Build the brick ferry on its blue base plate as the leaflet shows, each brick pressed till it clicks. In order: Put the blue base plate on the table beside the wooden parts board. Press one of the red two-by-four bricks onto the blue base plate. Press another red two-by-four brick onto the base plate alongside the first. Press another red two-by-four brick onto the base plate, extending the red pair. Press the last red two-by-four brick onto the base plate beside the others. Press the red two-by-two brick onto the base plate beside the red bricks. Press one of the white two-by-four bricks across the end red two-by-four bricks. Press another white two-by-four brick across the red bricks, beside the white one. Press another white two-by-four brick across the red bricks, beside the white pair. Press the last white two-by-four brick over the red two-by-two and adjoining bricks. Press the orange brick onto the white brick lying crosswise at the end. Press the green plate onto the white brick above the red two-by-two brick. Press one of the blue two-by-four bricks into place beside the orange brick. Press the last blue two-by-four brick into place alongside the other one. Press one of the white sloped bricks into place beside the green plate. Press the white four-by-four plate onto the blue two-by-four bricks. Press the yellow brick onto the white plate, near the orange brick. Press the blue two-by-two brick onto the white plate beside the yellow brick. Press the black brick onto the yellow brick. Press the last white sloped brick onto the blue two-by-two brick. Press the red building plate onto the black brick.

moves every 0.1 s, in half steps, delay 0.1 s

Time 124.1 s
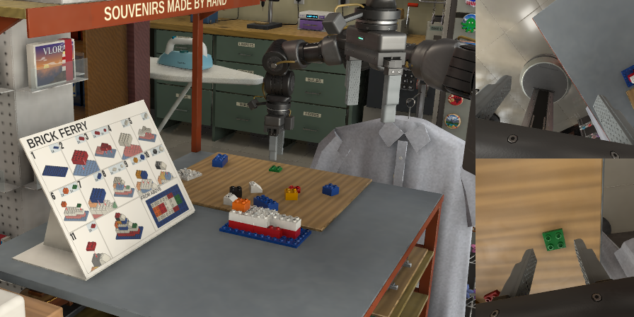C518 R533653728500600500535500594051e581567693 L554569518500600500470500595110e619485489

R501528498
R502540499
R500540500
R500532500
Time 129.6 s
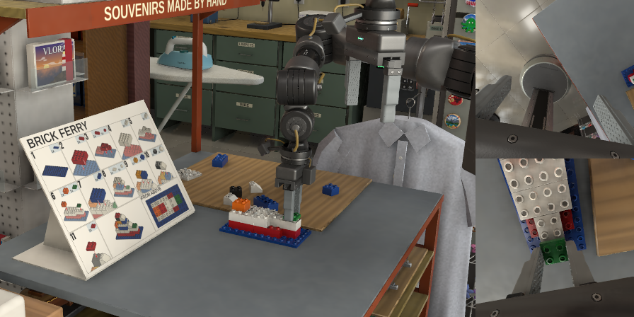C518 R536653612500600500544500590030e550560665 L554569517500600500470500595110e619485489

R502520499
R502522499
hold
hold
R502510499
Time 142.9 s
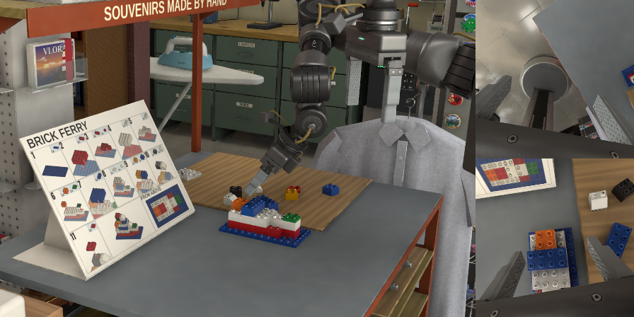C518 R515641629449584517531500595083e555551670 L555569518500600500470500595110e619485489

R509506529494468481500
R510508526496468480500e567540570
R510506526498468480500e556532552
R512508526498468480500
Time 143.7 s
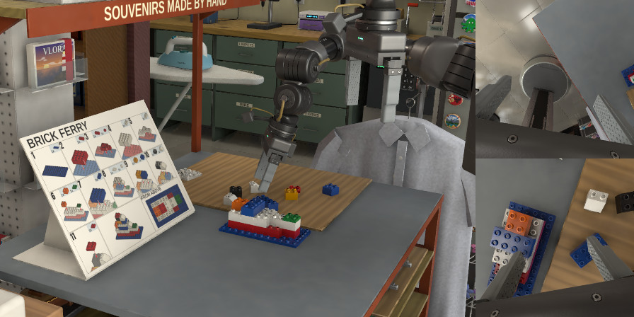C518 R519644640472596496486500599083e574560689 L554569518500600500470500595110e619485489

R511508528504470480500
R511508530506470479500
R511512530507470481500
R512516532507468481500
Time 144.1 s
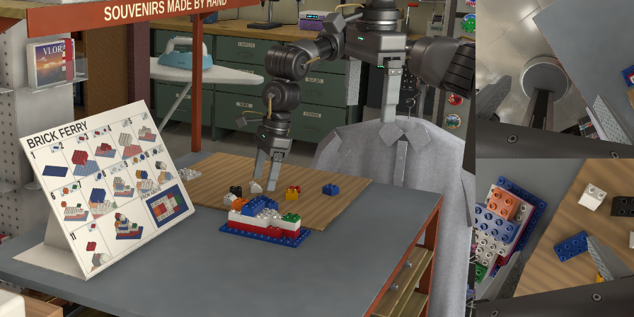C518 R521646646487599495465500594083e573560688 L554569518500600500470500595110e619485489

R512522532509470481500
R511532528510474484500
R508538520507478489500
R505528511504488493500
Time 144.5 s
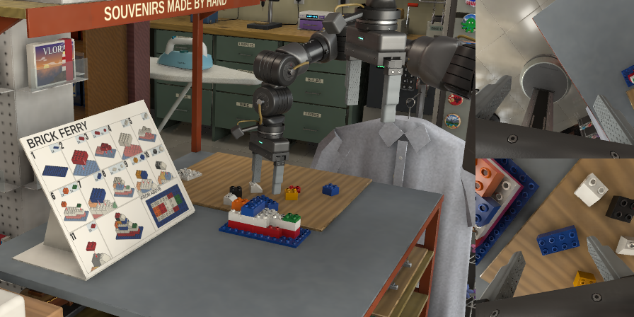C518 R523652652499600499448500585083e570561686 L554569517500600500470500595110e619485489

R501510504
hold
hold
hold
hold
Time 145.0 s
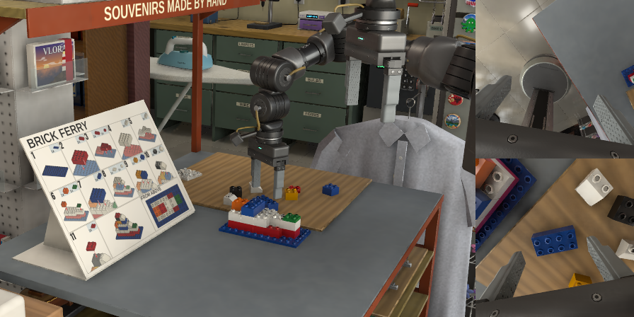C518 R523653653500600500447500585083e569561685 L554569517500600500470500595110e619485489

R500514500
R500528500
R500534500500498500500
R500530500
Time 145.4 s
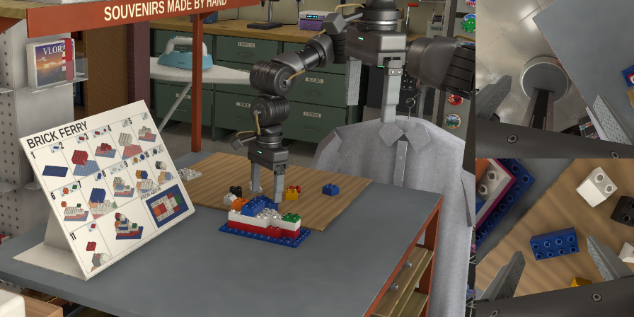C518 R523658653500600500446500584083e568562684 L554569518500600500470500595110e619485489

R500522500
R500514500
hold
hold
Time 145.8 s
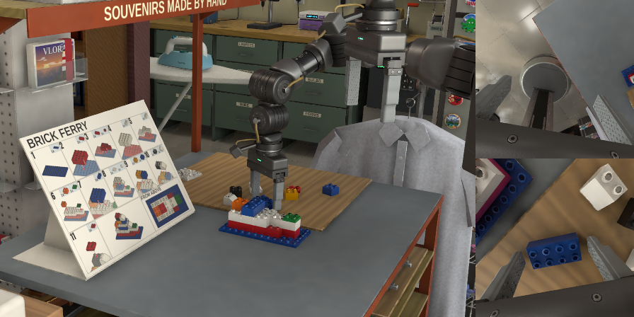C518 R523661653500600500446500584083e567563684 L554569518500600500470500595110e619485489

hold
R500500500500500500467
hold
hold
hold
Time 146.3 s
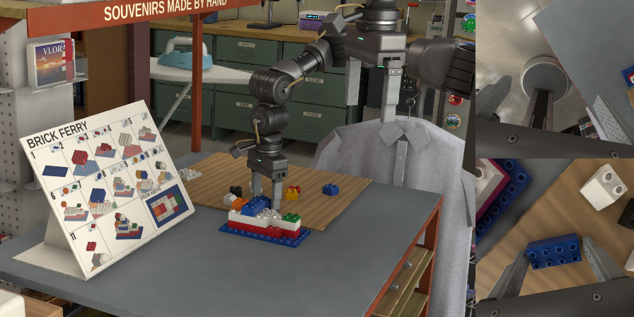C518 R523661653500600500446500584063e567563684 L554569518500600500470500595110e619485489

hold
hold
R499484498
R501456496
R501438489500508500500
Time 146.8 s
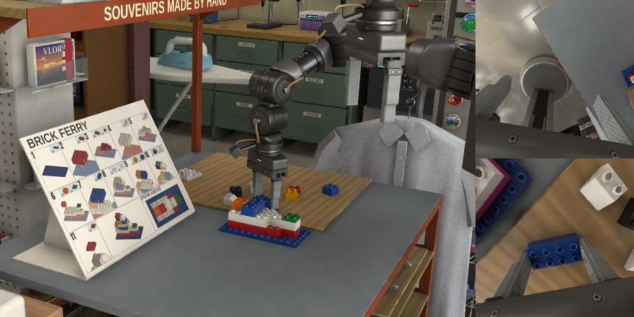C518 R523659653500600500446500584062e568562684 L554569518500600500470500595110e619485489

R501434483500520500500
R500446473500530500500
R498460465502536499500
R499476461502538499500
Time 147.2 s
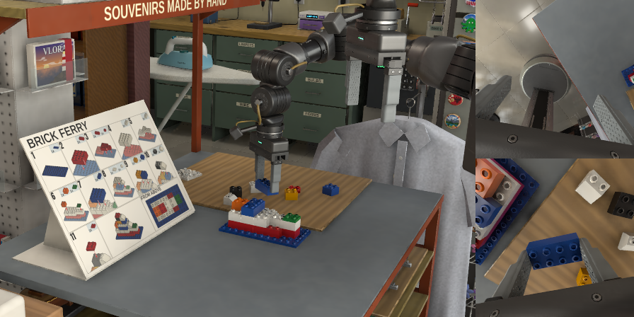C518 R523647649500600500459500591062e567559684 L555569518500600500470500595110e619485489

R498484459500538500500
R500490460500538500500
R500494460499538498500
R499498461498538501500
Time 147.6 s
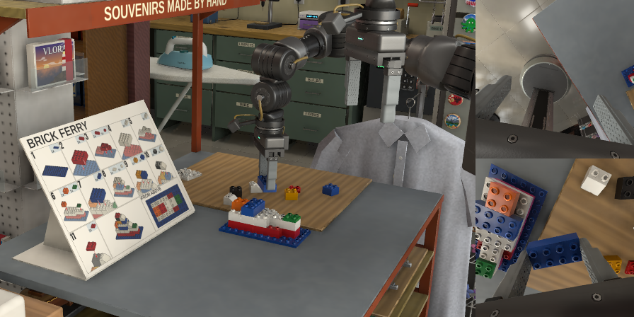C518 R523644641500600501486499599062e563557680 L554569517500600500470500595110e619485489

R499498461498538501500
R499498461500538500500
R500496458500538500500
R499498456500538500500e474490470
